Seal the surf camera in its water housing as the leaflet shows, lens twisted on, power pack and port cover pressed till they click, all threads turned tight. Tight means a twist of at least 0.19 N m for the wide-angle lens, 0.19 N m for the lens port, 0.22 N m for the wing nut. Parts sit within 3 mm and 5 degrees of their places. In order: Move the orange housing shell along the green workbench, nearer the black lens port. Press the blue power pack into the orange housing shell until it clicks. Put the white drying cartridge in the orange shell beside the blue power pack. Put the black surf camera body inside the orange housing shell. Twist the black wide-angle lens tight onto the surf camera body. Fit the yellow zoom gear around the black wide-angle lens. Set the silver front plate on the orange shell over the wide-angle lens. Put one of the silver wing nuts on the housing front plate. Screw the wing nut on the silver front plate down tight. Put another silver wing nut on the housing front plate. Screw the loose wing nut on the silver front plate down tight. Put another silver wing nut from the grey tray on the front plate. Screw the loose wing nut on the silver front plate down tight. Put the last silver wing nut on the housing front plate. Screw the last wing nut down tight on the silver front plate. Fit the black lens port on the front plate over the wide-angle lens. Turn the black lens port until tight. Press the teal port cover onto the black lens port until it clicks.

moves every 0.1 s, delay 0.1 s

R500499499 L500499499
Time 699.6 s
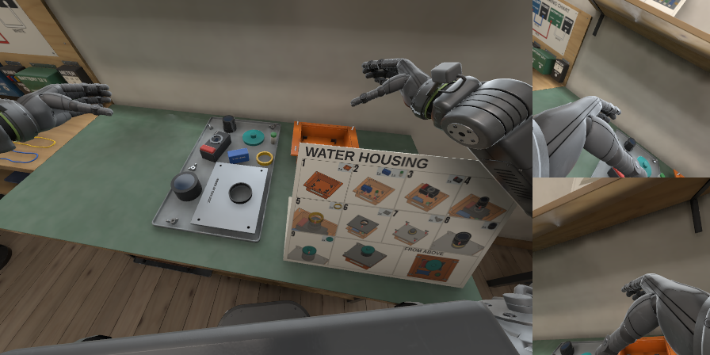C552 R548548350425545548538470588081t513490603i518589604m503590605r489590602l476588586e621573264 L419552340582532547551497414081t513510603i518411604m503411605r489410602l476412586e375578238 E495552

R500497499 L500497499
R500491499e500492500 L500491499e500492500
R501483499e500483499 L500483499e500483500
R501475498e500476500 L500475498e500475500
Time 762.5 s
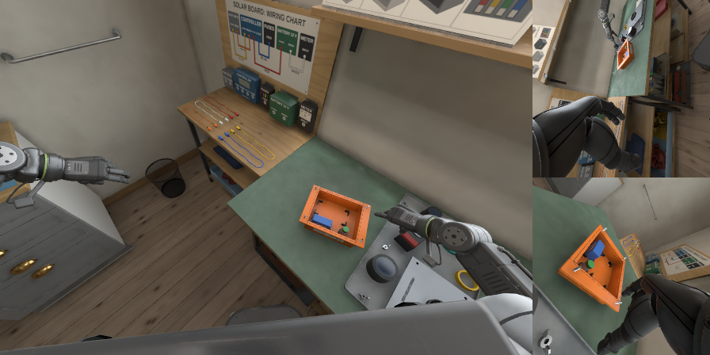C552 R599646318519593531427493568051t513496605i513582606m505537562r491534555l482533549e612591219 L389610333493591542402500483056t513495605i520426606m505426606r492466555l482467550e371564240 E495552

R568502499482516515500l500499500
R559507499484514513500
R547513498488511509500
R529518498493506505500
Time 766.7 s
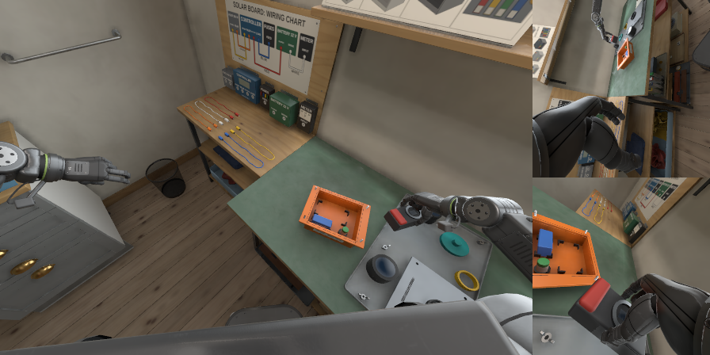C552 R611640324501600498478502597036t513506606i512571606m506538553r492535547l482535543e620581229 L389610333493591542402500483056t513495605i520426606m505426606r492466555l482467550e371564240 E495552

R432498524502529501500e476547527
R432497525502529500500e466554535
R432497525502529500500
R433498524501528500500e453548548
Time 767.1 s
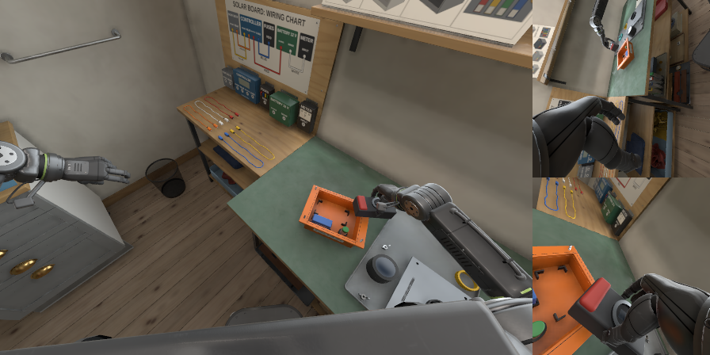C552 R590640331501600499509501600036t514506606i512571606m506538553r492535547l482535543e613595238 L389610333493591542402500483056t513495605i520426606m505426606r492466555l482467550e371563240 E495552

R444501520501522501500e480514552
R457504515501515501500e511475557
R471509509501511500500e527449560
R488516503500508500500t499522497r499501500e520458543
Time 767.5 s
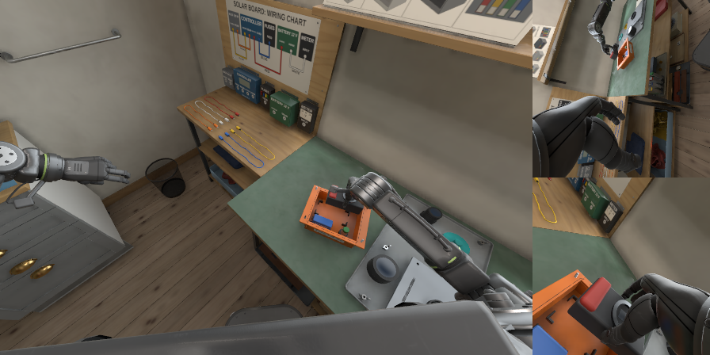C552 R567641340501600500539500592036t514506606i512571606m506538553r492535547l482535543e605603256 L389610333493591542402500483056t513495605i520426606m505426606r492466555l482467550e371563240 E495552

R499520500e507480521
R502516498e501497505
Re499501501
hold
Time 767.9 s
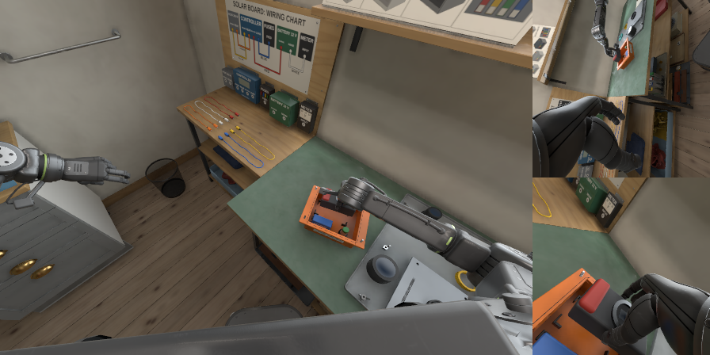C552 R564648341501600500544500590036t512506606i513571606m506538553r491536547l482535543e608594267 L389610333493591542402500483056t513495605i520426606m505426606r492466555l482467550e371563239 E495552

hold
hold
Rt502522498i502478497
hold
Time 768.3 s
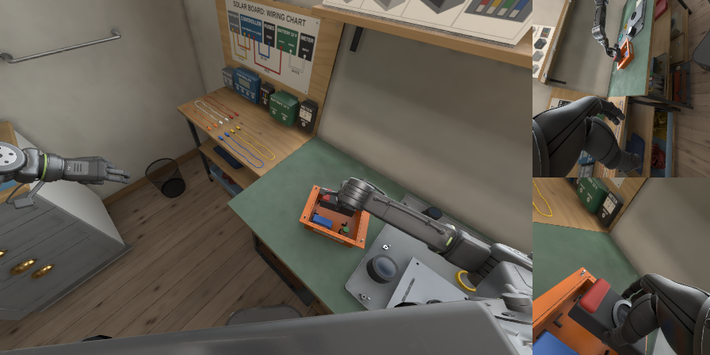C552 R564648341501600499544500590036t512506605i513571606m506538553r491536547l482535543e609594267 L389610333493591542402500483056t513495605i520426606m505426606r492466555l482467550e371563240 E495552

hold
hold
R500506499503501501500
R500515500505501503500
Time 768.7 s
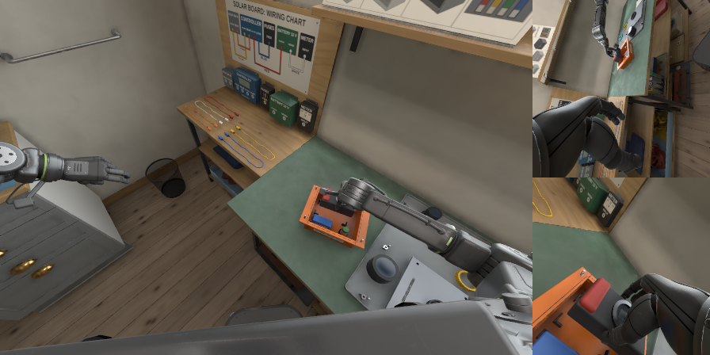C552 R564648341501600500544500590036t513506606i513571606m506538553r491536547l482535543e609594267 L389610333493591542402500483056t513495605i520426606m505426606r492466555l482467550e371563240 E495552

R500521500
R501522499
R501520499
R501518498
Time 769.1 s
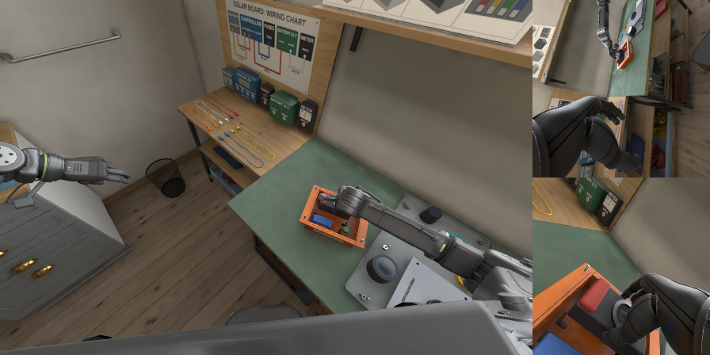C552 R564656341498600503544498590036t513506606i513571606m506538553r491536547l482535543e607596265 L389610333493591542402500483056t513495605i520426606m505426606r492466555l482467550e371563240 E495552

R500511498
hold
hold
hold
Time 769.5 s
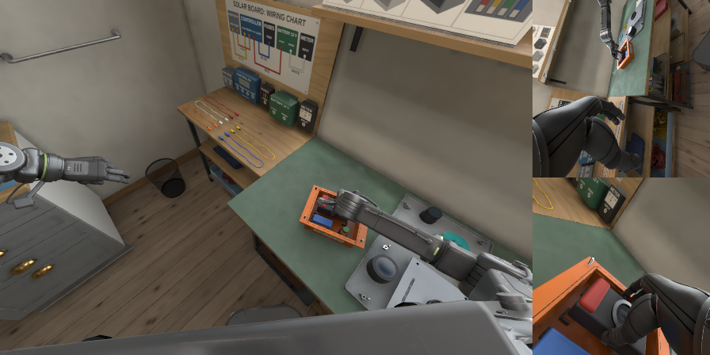C552 R564660341498600504544498590036t513506606i513571606m506538553r491536547l482535543e606599264 L389610333493591542402500483056t513495605i520426606m505426606r492466555l482467550e371563240 E495552

hold
hold
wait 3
R501499499
R501501499501500501500
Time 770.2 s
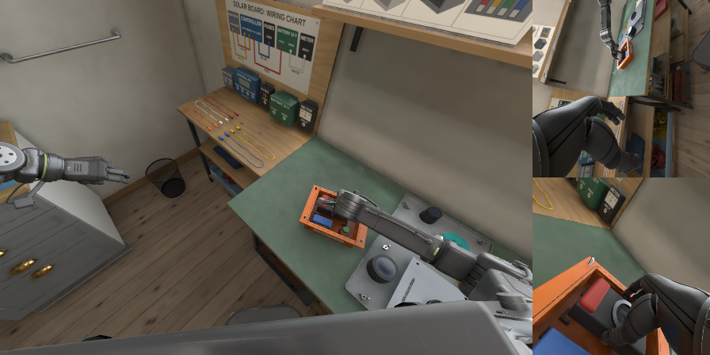C552 R564660341498600504544498590036t513506606i513571606m506538553r491536547l482535543e606599264 L389610333493591542402500483056t513495605i520426606m505426606r492466555l482467550e371563240 E495552

R501503499
R501504499
R501504499
R501504499
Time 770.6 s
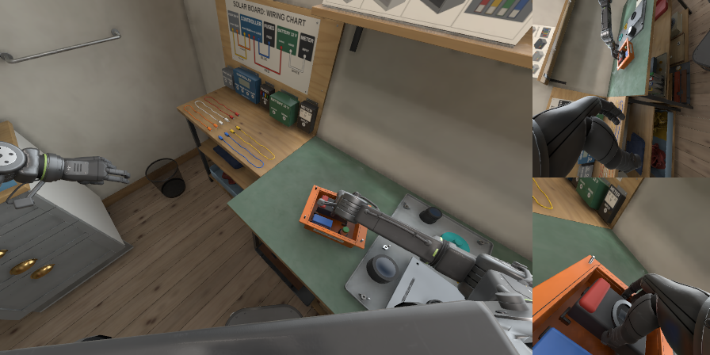C552 R565662341497600504544497590036t513506606i513571606m506538553r491536547l482535543e606599263 L389610333493591542402500483056t513495605i520426606m505426606r492466555l482467550e371563240 E495552

R501504499t502523498
R500504499
R500504499
R500504499
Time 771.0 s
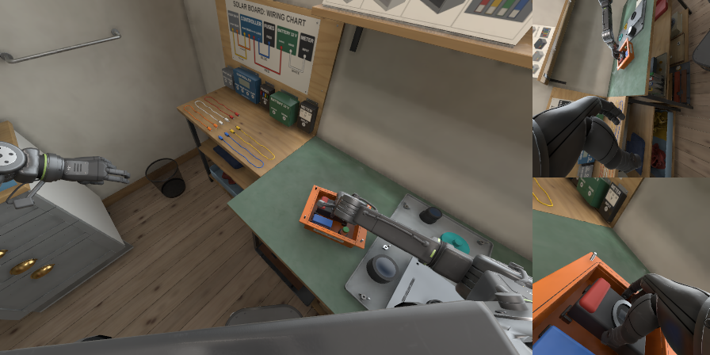C552 R565664341497600504544497590036t513506606i513571606m506538553r491536547l482535543e605600263 L389610333493591542402500483056t513495605i520426606m505426606r492466555l482467550e371563240 E495552

R500503499
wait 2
Rt502517499i501483498
Rt500506500i500494500
Rt500499500i500501500
R501498499
hold
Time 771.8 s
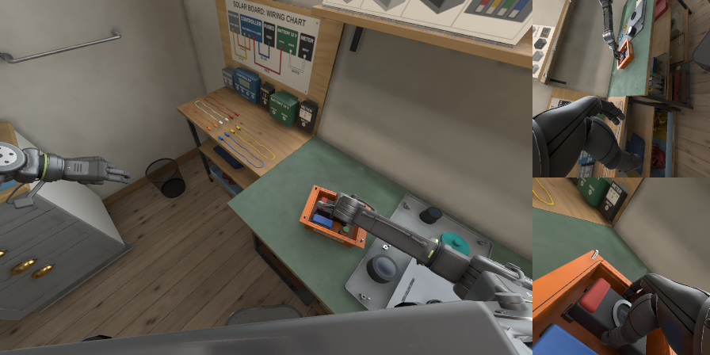C552 R565665341497600504544497590037t513505606i513572606m506538553r491536547l482535543e604600263 L389610333493591542402500483056t513495605i520426606m505426606r492466555l482467550e371563240 E495552

hold
hold
R500486499t500502500i500498500e506492503
R502471499501500500500t500501500i500499500
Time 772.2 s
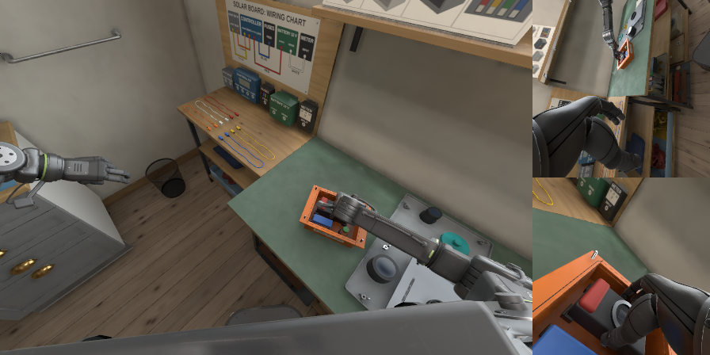C552 R565665341497600504544497590039t513504606i513573606m506538553r491536547l482535543e605600263 L389610333493591542402500483056t513495605i520426606m505426606r492466555l482467550e371563240 E495552

R512458498502502499500
R525454497504505498500t500499500i500503500m500499503r500500501l500499502
R543464495508511496500t500497500i500505500m500500505r501497503
R557478494513516495500t500495499i500506499m500500505r500498505l501498505
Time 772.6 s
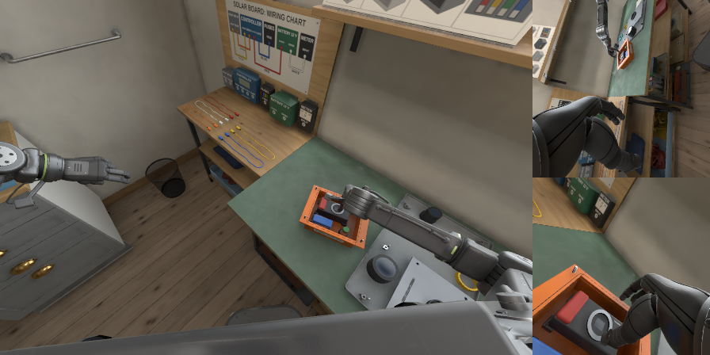C552 R570650341499600508548493588038t513505606i513573606m506537554r491536548l481535544e610594263 L389610333493591542402501483056t513495605i520426606m505426606r492466555l482467550e371563240 E495552

R566491493515519494500m500500505r500499503l500499502
R570497494516519493500t500497499i500503499m500499504r500500502e516479483
R571500494515520492500m500499504r500500502l500500501e513481486
R571500494514520493500t500499500l500500502
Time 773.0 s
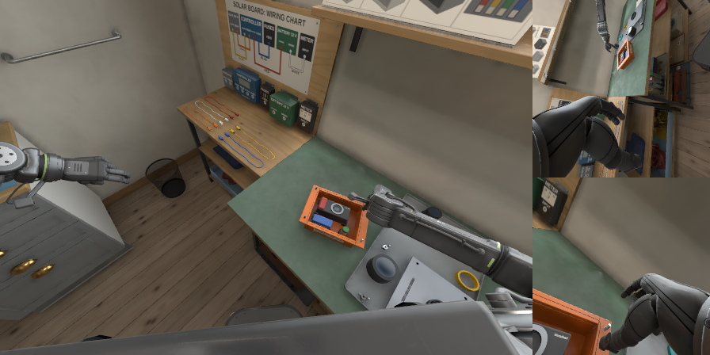C552 R594646340510596525565474572045t513500605i513579605m506537561r491534552l481534546e618585256 L389610333493591542402500483056t513495605i520426606m505426606r492466555l482467550e371563240 E495552

R571500495507520498500
R572499495498519503500r500500502l501500501
R573499496492519508500l501500501
R573498497488519511500r500500502
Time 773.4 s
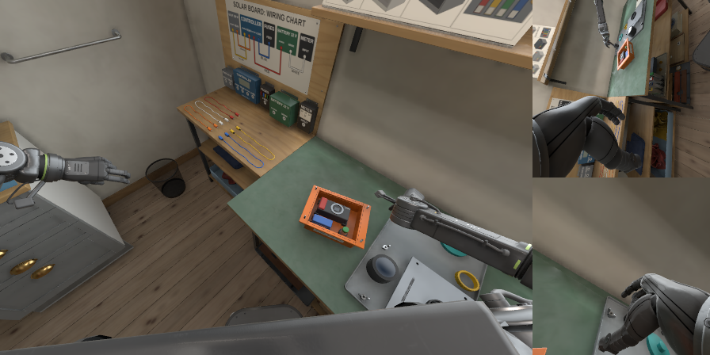C552 R620647338517595527580470552046t513499605i513579605m506537562r491534554l482533549e622578253 L389610333493591542402500483056t513495605i520426606m505426606r492466555l482467550e371564240 E495552

R573498497487520512500l500500501
R572499497487520512500
R565504497488518511500
R554510498490514510500
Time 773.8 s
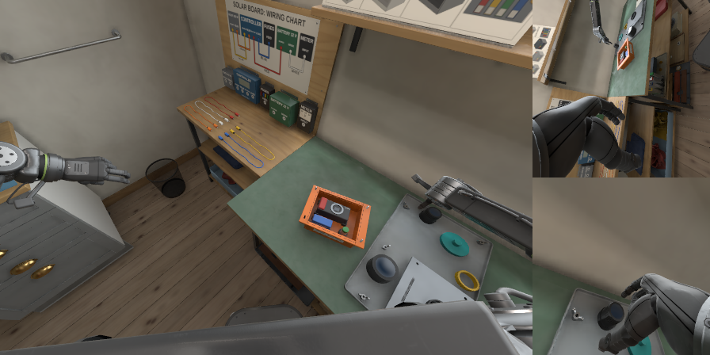C552 R646647337507599508594490534046t513499605i513579605m505537562r491534556l482533550e623573255 L389610333493591542402500483056t513495605i520426606m505426606r492466555l482467550e371563240 E495552

R534516498493509506500
R517520498
R505515498499501500500
hold
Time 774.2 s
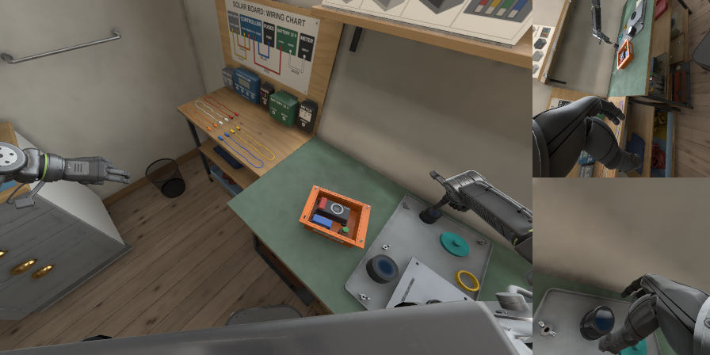C552 R658653336500600500597500524046t513499605i513579605m505537562r491534556l482533550e619580261 L389610333493591542402500483056t513495605i520426606m505426606r492466555l482467550e371563240 E495552

hold
hold
hold
hold
hold
